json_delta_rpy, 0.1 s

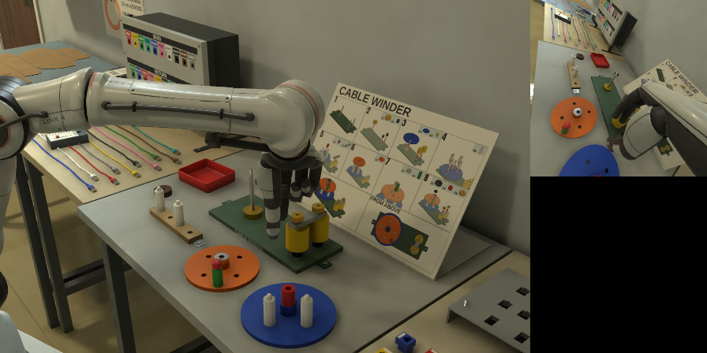R 449 -384 144, -1 6 -100, 90 44 2, 42, tips 21 35 176, 33 98 178, 9 98 178, -14 57 93, -30 56 85. Base. Camera -357 -873 700, 76 48 -45, 52 -85 -2

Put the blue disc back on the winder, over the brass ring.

{"arm": {"position": {"x": -15.3, "y": -14.4, "z": -9.3}, "rotation": {"roll": 0.4, "pitch": 0.0, "yaw": 0.2}}}
